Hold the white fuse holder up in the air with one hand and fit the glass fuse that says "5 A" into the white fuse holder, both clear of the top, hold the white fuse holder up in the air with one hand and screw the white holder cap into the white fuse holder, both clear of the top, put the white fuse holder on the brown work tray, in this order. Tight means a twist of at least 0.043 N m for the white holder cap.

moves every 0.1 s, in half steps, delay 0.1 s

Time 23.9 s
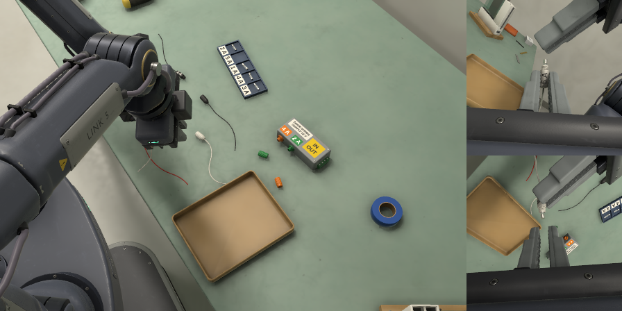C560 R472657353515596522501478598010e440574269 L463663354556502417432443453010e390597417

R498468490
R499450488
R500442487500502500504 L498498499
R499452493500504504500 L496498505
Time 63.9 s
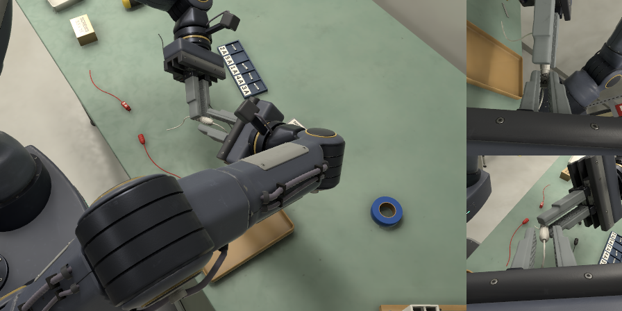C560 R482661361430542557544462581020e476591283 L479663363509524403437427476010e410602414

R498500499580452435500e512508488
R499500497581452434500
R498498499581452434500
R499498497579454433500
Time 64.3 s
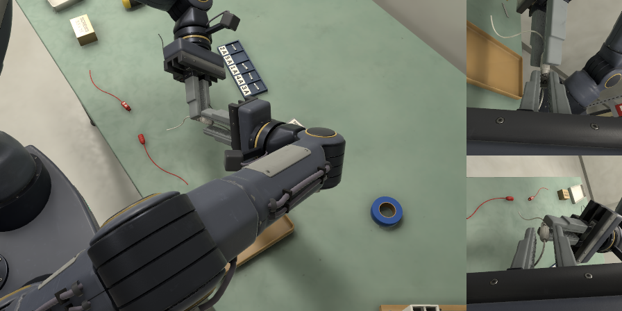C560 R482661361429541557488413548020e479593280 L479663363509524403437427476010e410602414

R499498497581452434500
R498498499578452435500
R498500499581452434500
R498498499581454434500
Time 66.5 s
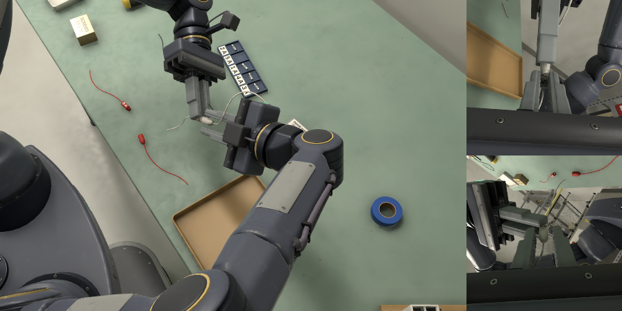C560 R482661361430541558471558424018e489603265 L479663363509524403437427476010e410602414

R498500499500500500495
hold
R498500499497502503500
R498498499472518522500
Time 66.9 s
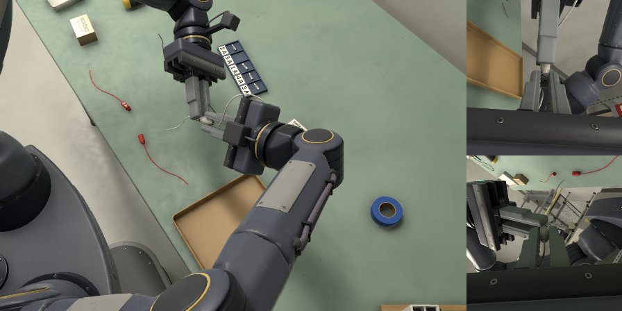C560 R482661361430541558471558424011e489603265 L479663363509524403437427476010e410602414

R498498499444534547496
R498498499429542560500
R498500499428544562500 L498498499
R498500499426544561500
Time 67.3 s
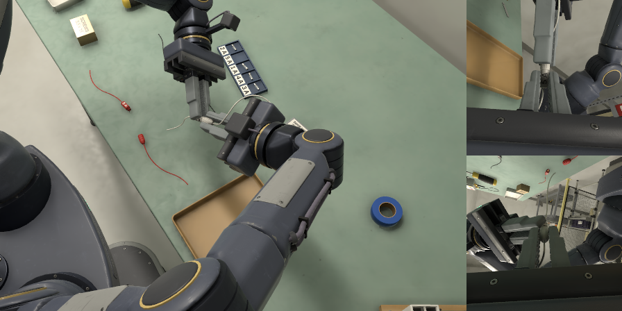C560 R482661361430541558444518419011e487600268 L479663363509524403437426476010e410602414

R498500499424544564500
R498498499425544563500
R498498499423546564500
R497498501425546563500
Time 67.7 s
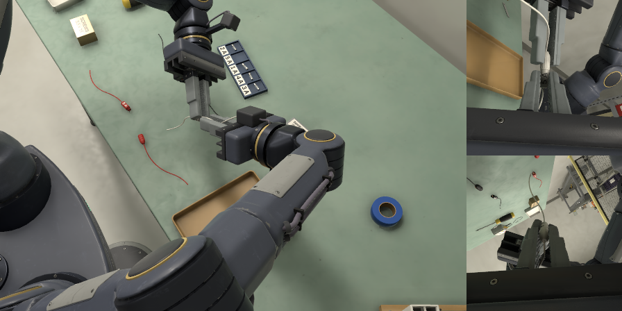C560 R482661361430541558429451449011e484597272 L479663363509524403437426476010e410602414

R497500501425544563500
R498500499425544563500e486490526
R498500499426544561500
R498500499425544563500
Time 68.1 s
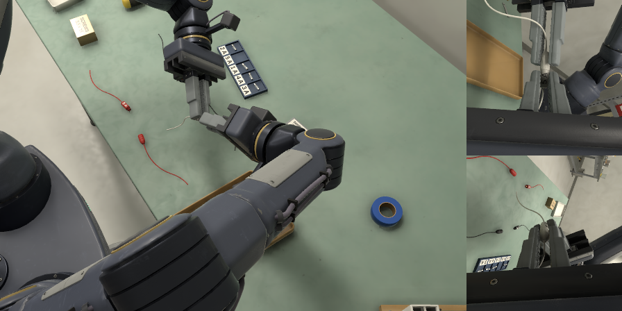C560 R482661361430541558461409518011e480594277 L479663363509524403437426476010e410602413

R498500499425544563500
R500500500424546564500
R498500499425546563500
R498500499425546563500
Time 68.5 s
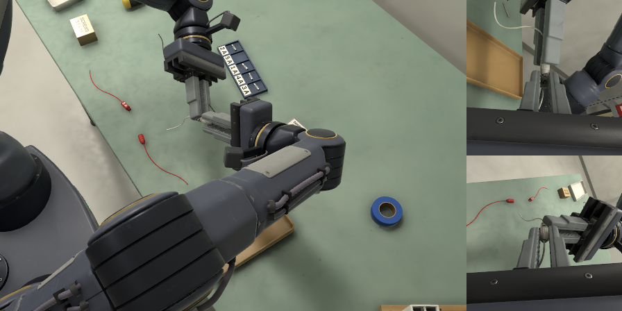C560 R482661361429541558507423564011e478593280 L479663363509524403437426475010e410602413

R498500499425546563500
R500500500425544563500
R498500499424544564500
R498502499425544563500
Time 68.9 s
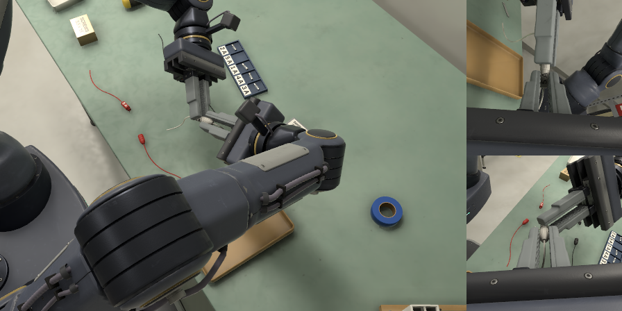C560 R482661361430541558555481581011e476591283 L479663363509524403437427475010e410602413

R498500499425546563500
R498500499425546563500e488494525
R498500499425544563500
R498502499423544562500
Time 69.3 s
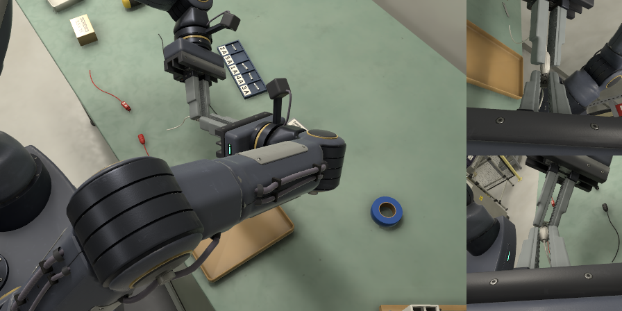C560 R482661361430541558571549551011e474590287 L479663363509524403437427476010e410602413

R498502499427542559500
R498500499451528539500
R498500499479514517500
hold
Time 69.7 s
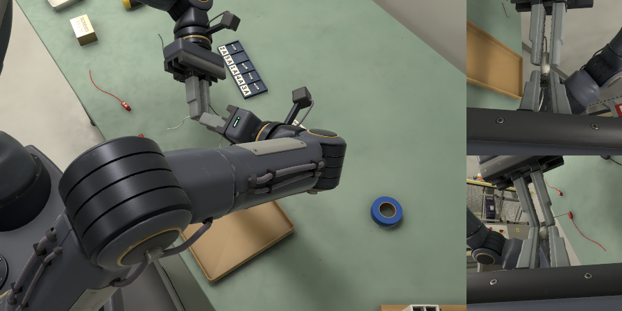C560 R482661361429541558550586500011e472590291 L479663363509524403437426476010e410602414

hold
hold
hold
R498500499497502503500
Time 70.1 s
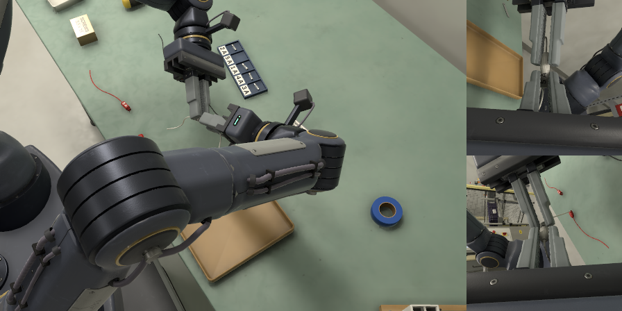C560 R482661361430541558549587497011e471589291 L479663363509524403437426476010e410602414

R498500499490506508500
R498500499483510514500
R497500501478514519500
R499500502475516521500
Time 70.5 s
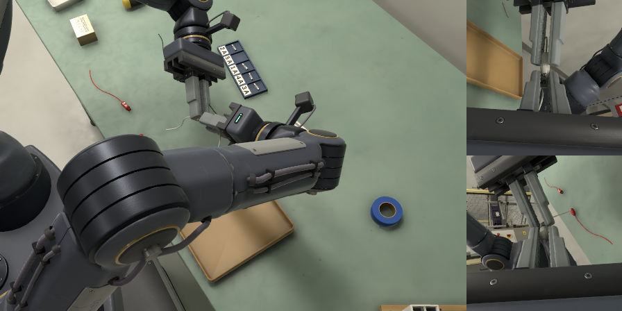C560 R482661361430541558544589490011e471589291 L479663363509524403437426476010e410602414

R498500499472516522500
R498500499472516522500
R498500499475516521500
R498500499480512515500
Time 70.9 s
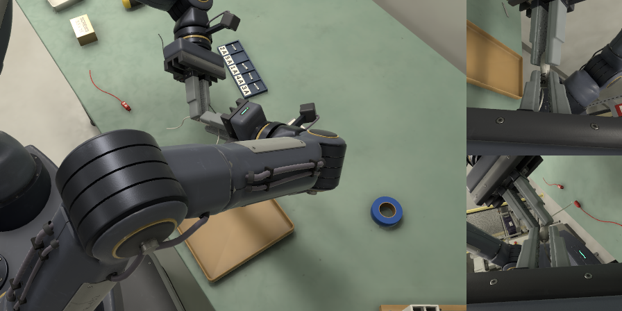C560 R482661361430541558528591469012e471589293 L479663363509524403437426476010e410602414

R498500499486508511500
R498498499492504507500
R498500499497502503500
hold
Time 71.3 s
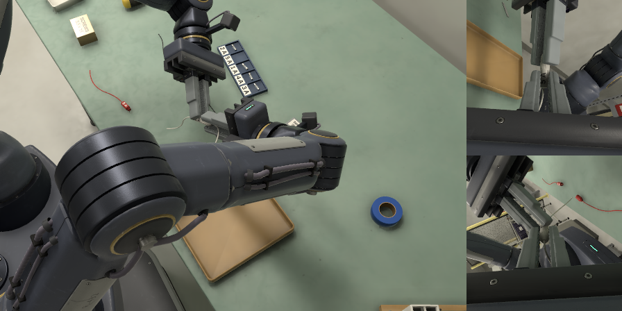C560 R482661361430541558517589458011e470589294 L479663363509524403437426476010e410602414

hold
R498498499500500500519
hold
hold
hold
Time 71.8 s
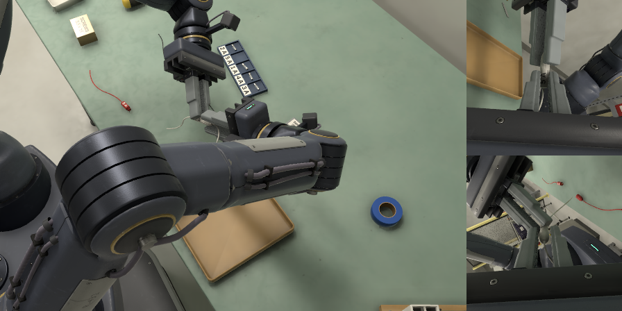C560 R482661361430541558517589457022e470589294 L479663363509524403437426476010e410602414

hold
R496500498
R502496496502498496500
R509492489508496493500
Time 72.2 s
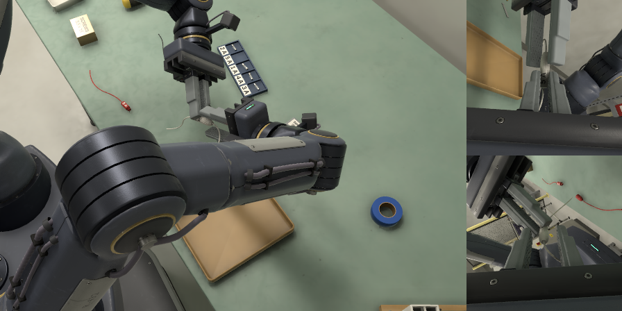C560 R482662361430541558517589457030e470589294 L479663363509524403437427476010e410602414

R520486476512492488500
R531482461516490483500
R539480443514486478500 L501502494503502497500
R541484424511484472500 L501504487507504494500
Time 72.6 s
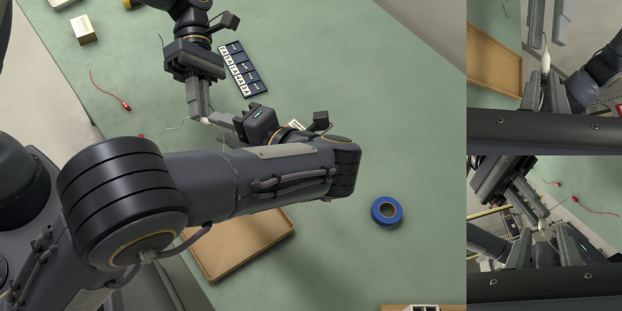C560 R487659355430543558528590467030e471589291 L479663363509524403436427476010e410602414

R540490408505482469500 L504510477515506491500
R541494396500482467500 L508516468522506486500
R542496389498482466500 L511520461528508482500
R542496387498482466500 L512520459531510479500
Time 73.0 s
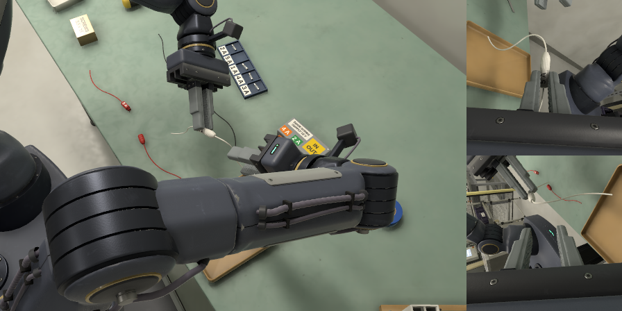C560 R496657336435557550552582475030e470587283 L480666358507535407430435470010e412601411

R540496388496482465500 L512522459533510480500
R542496387497484463500 L513522457534510478500
R539494395497484468500 L512522459533510480500
R538494401496484470500 L512522459533512480500
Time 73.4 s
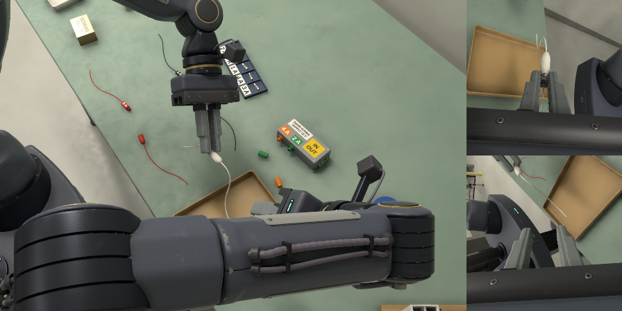C560 R506656312446573542573565482030e467584274 L484671349507556417419455463010e413596404

R530496424496488474500 L514522460531510479500
R520498447498492481500 L514520460531510479500e508486464
R509498471 L513518462531510479500
R503498488499498497500 L516520461534512478500
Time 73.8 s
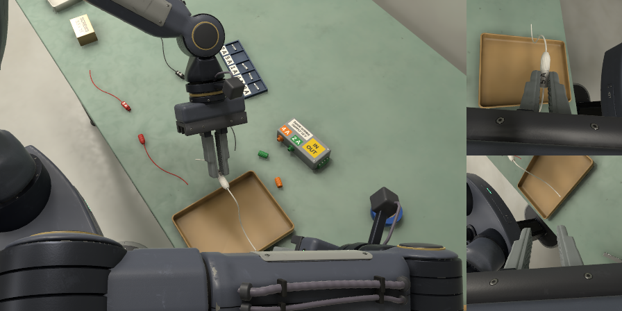C560 R512655298455581537584552487030e464583268 L487675341510572432411476462010e415592396

L515524463531510479500
L510532467527508484500
L508548477519506487500
L504564486513504491500
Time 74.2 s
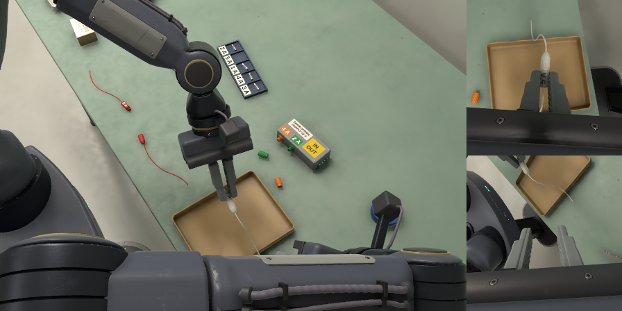C560 R513655297455581537584552487030e464583268 L490682333516584448406496465010e418590386

L501576494
L499578497
L497570501
L497554501
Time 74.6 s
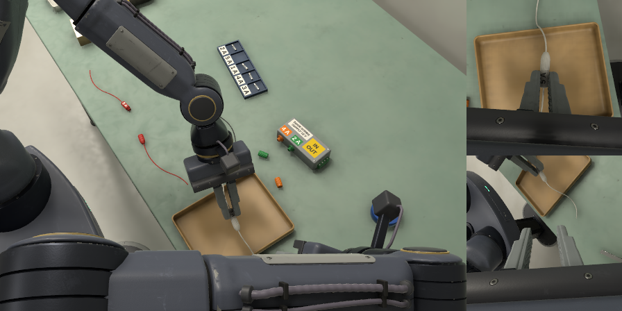C560 R513655297455581537584552487030e464583268 L491698332518585451406500466010e426594384

L497534501
L497520501
L497510501
hold
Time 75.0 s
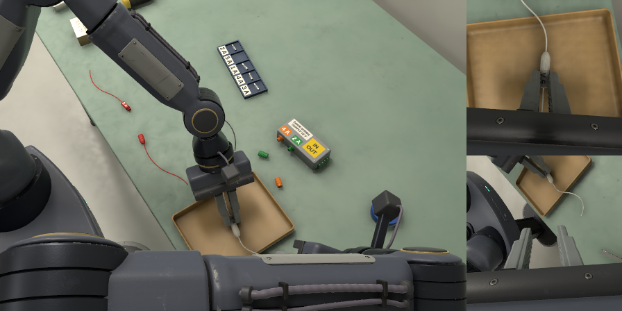C560 R513655297455581537584552487030e464583268 L491705332518585451406500466010e430599385

hold
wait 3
R496498505 L497498501
L497498503
hold
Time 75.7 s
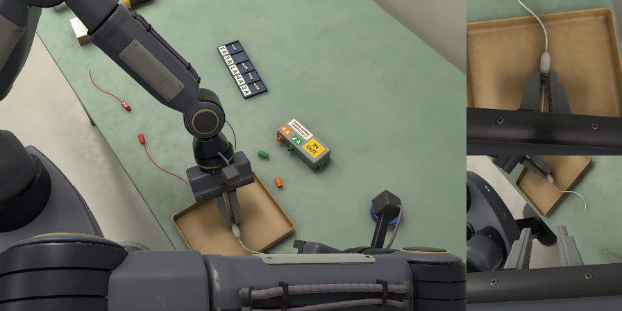C560 R513655297455581537584552487030e464583268 L491705332518585451406500466010e431599385

hold
hold
L498498499500500500521
hold
hold
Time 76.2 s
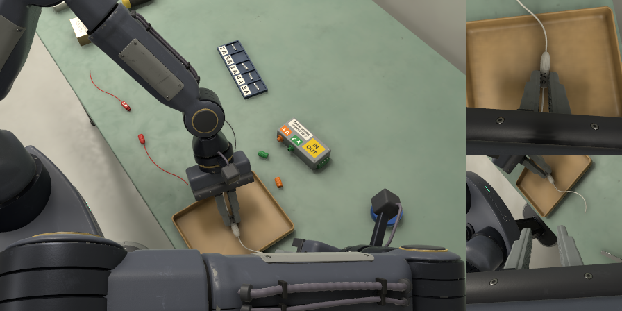C560 R512655298455581537584552487030e464583268 L491705332518585451406500466010e430599385

hold
hold
hold
L497496501
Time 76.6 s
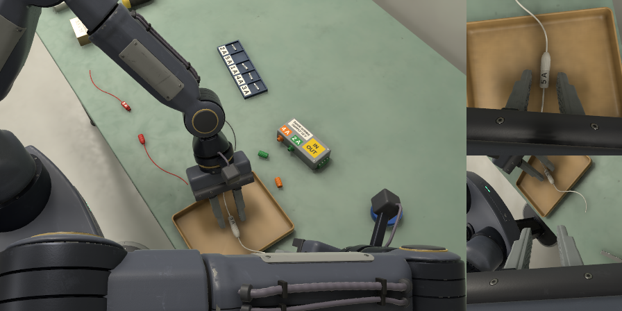C560 R512655298455581537584552487030e464583268 L491705332518585451406500466031e430599385

L497488501
L497476503
L495454506
L493434510
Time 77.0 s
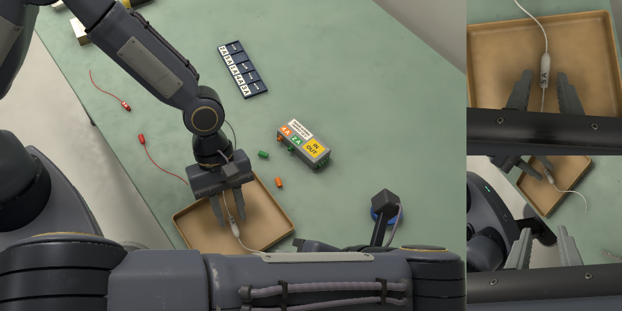C560 R512655298455581537584552487030e464583268 L491703332518585451406500466031e429598385

L492424514
L493424515
L494442513
L494466508
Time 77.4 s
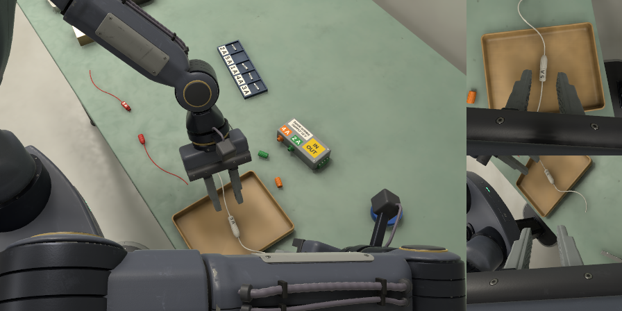C560 R512655297455581537584552487030e464583268 L490686335518585451406500466031e419589384

L496486505
L497494501
hold
hold
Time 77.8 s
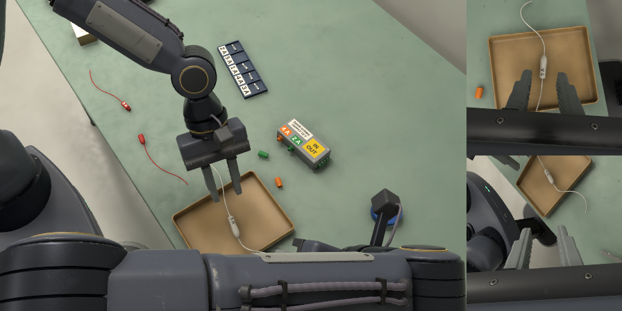C560 R512655298455581537584552487030e464583268 L489684336518585451406500466031e417589384

hold
hold
hold
hold
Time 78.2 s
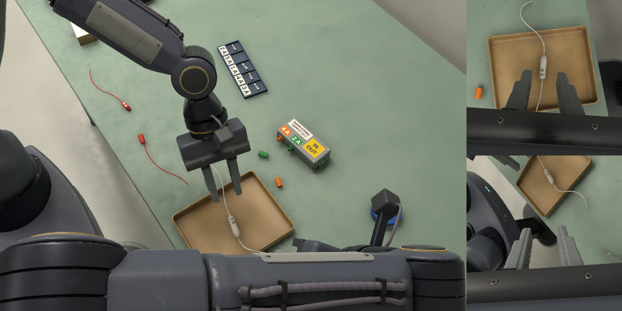C560 R512655298455581537584552487030e464583268 L489684336518585451406500466031e418589384

hold
hold
hold
hold
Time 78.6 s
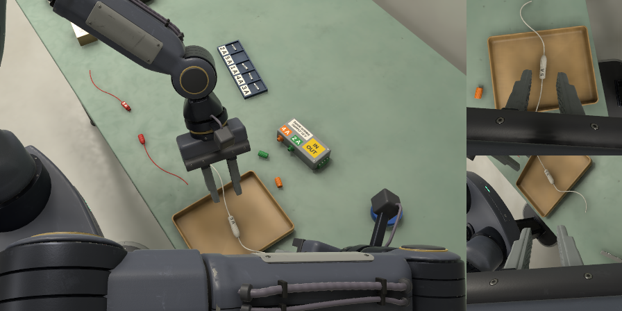C560 R512655298455581537584552487030e464583268 L489684336518585451406500466031e418589384

done
